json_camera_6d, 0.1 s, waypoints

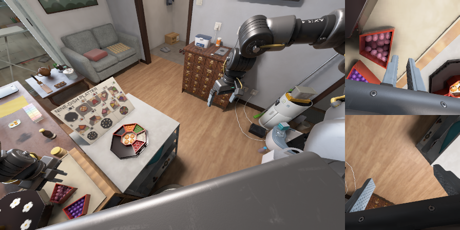R 238 -65 567, 0 61 79, -97 19 -15, 110. L -506 282 522, -1 61 79, 18 -78 60, 17. Base. Head -14 52. Camera 772, 0 -61 -79
{"right": {"position": [0.238, -0.065, 0.567], "rotation": [0.237, 0.767, -0.596, -0.971, 0.187, -0.146], "gripper": 0.110}, "left": {"position": [-0.506, 0.282, 0.522], "rotation": [-0.983, -0.147, 0.107, 0.182, -0.778, 0.601], "gripper": 0.017}, "base": [0.000, 0.000, 0.000], "head": [-0.240, 0.911]}

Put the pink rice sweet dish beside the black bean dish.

{"right": {"position": [0.237, -0.066, 0.568], "rotation": [0.237, 0.767, -0.596, -0.971, 0.188, -0.146], "gripper": 0.110}, "left": {"position": [-0.510, 0.303, 0.508], "rotation": [-0.983, -0.147, 0.109, 0.183, -0.773, 0.607], "gripper": 0.017}, "base": [0.000, 0.000, 0.000], "head": [-0.240, 0.911]}
